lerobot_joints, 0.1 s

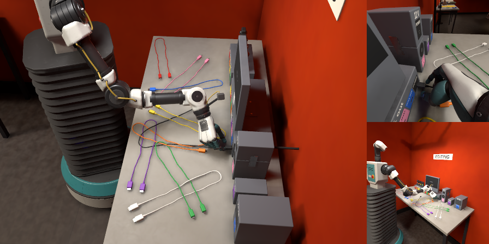R joints 19 28 68 -18 -71 129, 498 -590 39, 57 -21 -80, -45 -89 -8, 13, tips 15 27 124, 15 66 125, 7 45 70, -10 41 62, -21 39 58. Torso joints 366. Base. Camera 111 -1363 1089, 19 65 -73, 96 -28 0
{"j1.pos": 19.1, "j2.pos": 28.1, "j3.pos": 68.5, "j4.pos": -17.7, "j5.pos": -71.2, "j6.pos": 129.1, "grip.pos": 13, "thumb_x.pos": 15.1, "thumb_y.pos": 27.3, "thumb_z.pos": 124.2, "index_x.pos": 15.2, "index_y.pos": 65.5, "index_z.pos": 124.9, "middle_x.pos": 6.7, "middle_y.pos": 44.5, "middle_z.pos": 69.9, "ring_x.pos": -10.4, "ring_y.pos": 41.0, "ring_z.pos": 62.1, "little_x.pos": -21.2, "little_y.pos": 39.0, "little_z.pos": 58.1, "t1.pos": 366.2, "forward.pos": 0.0, "left.pos": 0.0, "turn_left.pos": 0.0}

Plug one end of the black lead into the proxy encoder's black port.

{"j1.pos": 17.1, "j2.pos": 29.0, "j3.pos": 72.1, "j4.pos": -16.5, "j5.pos": -72.9, "j6.pos": 128.9, "grip.pos": 17, "thumb_x.pos": 15.1, "thumb_y.pos": 26.0, "thumb_z.pos": 124.3, "index_x.pos": 14.5, "index_y.pos": 70.7, "index_z.pos": 124.9, "middle_x.pos": 5.7, "middle_y.pos": 44.5, "middle_z.pos": 71.7, "ring_x.pos": -10.4, "ring_y.pos": 41.0, "ring_z.pos": 63.7, "little_x.pos": -20.7, "little_y.pos": 39.1, "little_z.pos": 58.6, "t1.pos": 366.2, "forward.pos": -0.3, "left.pos": 0.0, "turn_left.pos": 0.0}
